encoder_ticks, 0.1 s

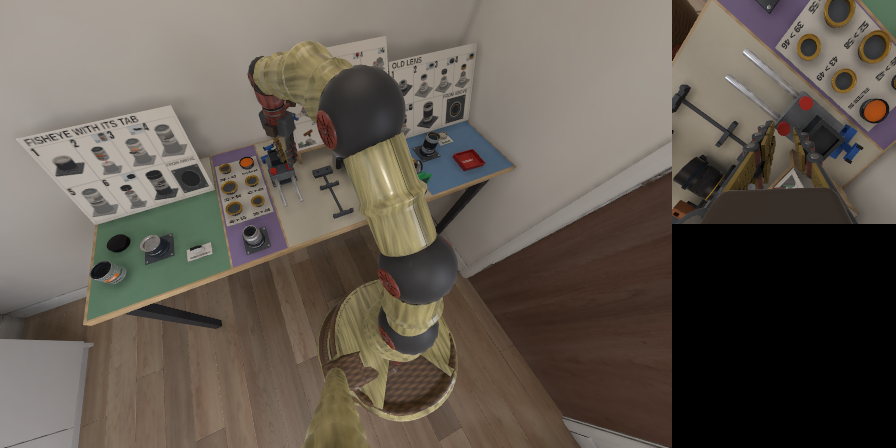R joints -12 18 21 74 0 67 -123, 660 137 124, 0 0 -100, 70 71 0, 29. Torso joints 40. Base. Camera 40 171 713, 46 -16 -87, -33 -94 0
1909,2255,2286,2891,2047,2807,648,29,40,0,0,2048

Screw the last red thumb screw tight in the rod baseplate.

1910,2254,2288,2893,2051,2803,355,29,40,0,0,2048
